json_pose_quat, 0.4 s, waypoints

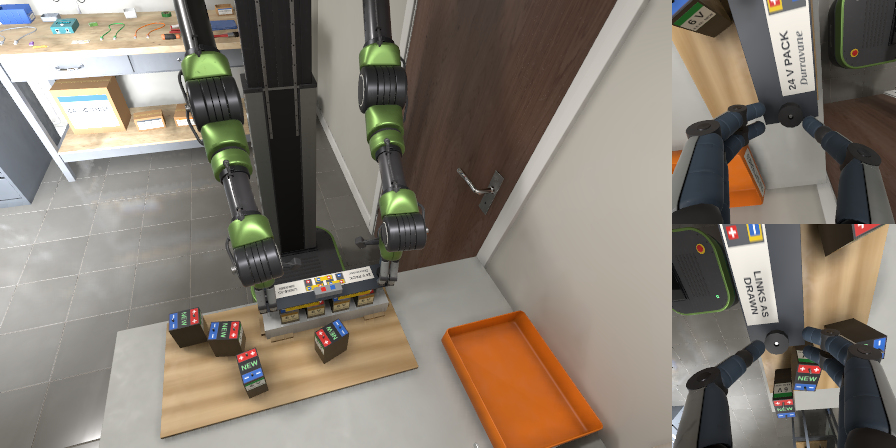R 611 -157 173, 0 0 -100, 100 -2 0, 41, tips 0 -30 145, 12 28 146, -12 28 147. L 609 144 173, 1 -1 -100, -96 28 -1, 41, tips 0 29 145, 12 -29 147, -12 -28 146. Base. Camera 1071 -144 901, -65 21 -73, 27 96 4
{"right": {"position": [0.611, -0.157, 0.173], "rotation": [0.002, 0.715, 0.699, -0.002], "gripper": 0.041, "thumb": [0.000, -0.030, 0.145], "index": [0.012, 0.028, 0.146], "middle": [-0.012, 0.028, 0.147]}, "left": {"position": [0.609, 0.144, 0.173], "rotation": [0.001, -0.600, 0.800, -0.005], "gripper": 0.041, "thumb": [0.000, 0.029, 0.145], "index": [0.012, -0.029, 0.147], "middle": [-0.012, -0.028, 0.146]}, "base": [0.000, 0.000, 0.000]}

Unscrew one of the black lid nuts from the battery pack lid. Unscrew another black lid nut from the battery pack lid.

{"right": {"position": [0.606, -0.157, 0.174], "rotation": [0.000, 0.965, 0.262, 0.000], "middle": [-0.012, 0.028, 0.146]}, "left": {"position": [0.604, 0.144, 0.174], "rotation": [0.000, -0.130, 0.992, -0.001], "index": [0.012, -0.029, 0.146]}}
